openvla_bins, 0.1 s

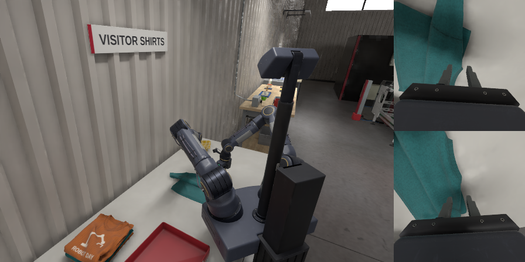R 161 291 1395, -12 90 42, 66 -24 71, 34. L 0 251 1471, 4 94 35, 23 -35 91, 34. Base. Camera 889, 4 -92 -39

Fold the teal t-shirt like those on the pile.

127 132 129 128 130 129 78 128 132 129 129 127 128 80 128 128 128
